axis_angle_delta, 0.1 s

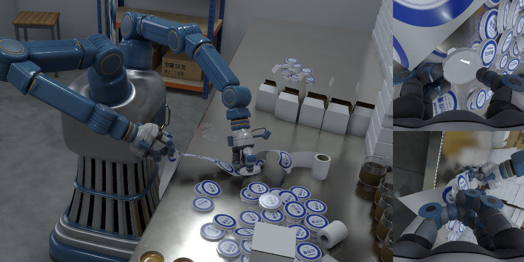R 330 -401 77, 80 33 -49, 46 18 87, 0, tips 0 -1 103, 18 6 110, -18 6 111. L 563 -342 31, 31 -48 -82, 29 -77 56, 44, tips 0 39 109, 13 -30 107, -18 -24 107. Camera 639 -1519 803, -17 85 -49, 97 23 6

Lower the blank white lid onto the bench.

right position: -0.1 -0.1 0.1; rotation: 0.39 -0.92 0.00 6.3; thumb: 0.0 0.8 -0.9; index: -0.3 -1.3 -1.1; middle: 0.4 -1.3 -1.2
left position: 0.2 0.1 -1.4; rotation: -0.78 0.07 -0.62 0.8; gripper: 2.8; thumb: 0.0 -1.1 -0.4; index: 0.2 0.3 0.0; middle: 0.3 -0.1 0.1
